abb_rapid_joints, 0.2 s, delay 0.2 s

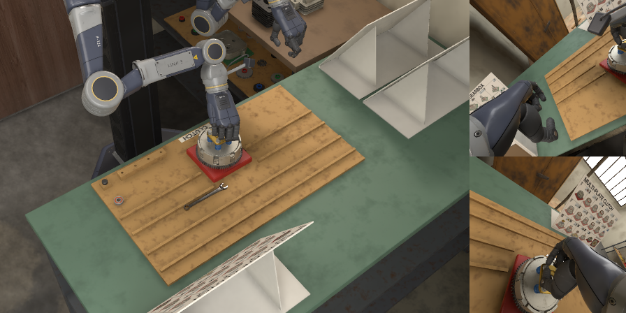R joints 15 57 -96 95 19 -95 99, 464 -16 107, 3 -1 -100, 95 -30 3, 1, tips 17 33 106, 19 54 108, 7 44 74, -10 40 66, -22 39 59. L joints -5 3 26 136 12 -103 -15, 363 259 202, 0 0 -100, -100 0 0, 24, tips 16 -20 106, 16 -74 108, 6 -44 74, -10 -40 66, -22 -39 59. Torso joints 632. Base. Camera 1306 -699 1303, -49 42 -76, 61 79 3
T_ROB_R: MoveAbsJ [14.5,57.3,-95.8,94.7,18.6,-94.7,99.3], vmax, fine, tool0;
T_ROB_R: g_MoveTo 0.9;
T_ROB_R: Set_thumb [17.3,33.0,106.3];
T_ROB_R: Set_index [18.8,54.0,108.2];
T_ROB_R: Set_middle [6.6,43.8,74.1];
T_ROB_R: Set_ring [-10.0,39.8,66.2];
T_ROB_R: Set_little [-21.7,39.2,59.1];
T_ROB_L: MoveAbsJ [-4.8,2.8,26.2,135.8,12.0,-102.8,-15.0], vmax, fine, tool0;
T_ROB_L: g_MoveTo 24.0;
T_ROB_L: Set_thumb [16.1,-20.2,106.4];
T_ROB_L: Set_index [16.3,-74.4,107.9];
T_ROB_L: Set_middle [6.2,-43.9,73.9];
T_ROB_L: Set_ring [-9.7,-40.5,66.1];
T_ROB_L: Set_little [-21.5,-39.0,59.5];
Set_torso [632.3];
Set_base [0.0,0.0,0.0];

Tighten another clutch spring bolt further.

T_ROB_R: MoveAbsJ [14.2,56.6,-95.8,93.9,17.9,-94.5,100.3], vmax, fine, tool0;
T_ROB_R: g_MoveTo 0.0;
T_ROB_R: Set_thumb [18.3,38.0,104.3];
T_ROB_R: Set_index [19.7,49.6,105.0];
T_ROB_R: Set_middle [6.6,43.8,71.0];
T_ROB_R: Set_ring [-9.9,40.5,62.7];
T_ROB_R: Set_little [-21.5,39.3,56.9];
T_ROB_L: MoveAbsJ [-4.8,2.9,26.2,135.7,11.9,-102.8,-15.0], vmax, fine, tool0;
T_ROB_L: g_MoveTo 24.4;
T_ROB_L: Set_thumb [16.1,-20.1,106.4];
T_ROB_L: Set_index [15.9,-74.5,108.2];
T_ROB_L: Set_middle [6.2,-43.9,74.0];
T_ROB_L: Set_ring [-9.8,-40.5,66.2];
T_ROB_L: Set_little [-21.3,-39.0,59.5];
Set_base [-0.1,-0.2,0.0];
